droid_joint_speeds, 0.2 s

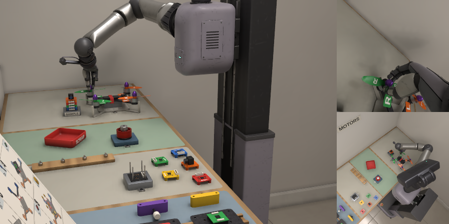R joints 133 77 24 113 -113 -95 147, 357 -414 74, 0 0 -100, -37 -93 0, 18, tips 12 24 104, 19 54 105, 5 55 106, -9 36 47. Torso joints 797. Base. Camera 571 1314 523, -28 -91 -31, -95 30 -1

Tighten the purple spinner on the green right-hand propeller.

[0.30, 1.31, 0.16, 0.52, -1.45, -0.03, -1.97, 0.76, 0.000, 0.000, 0.000, 0.000, 0.000, 0.000, 0.000, 0.000, 0.000, 0.000, -0.005, 0.020, 0.003, 0.000, 0.000, 0.00]
